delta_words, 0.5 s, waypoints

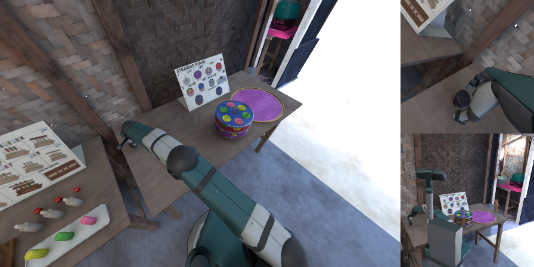R -411 672 439, 0 100 0, -78 0 63, 41, tips 15 8 124, 15 84 125, 6 44 74. Base. Head 24 53. Camera 708, 0 80 60, 100 0 0

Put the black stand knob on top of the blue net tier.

R down 2 tipaway 0 close 7t500505500i500492500m501500500 B500500500
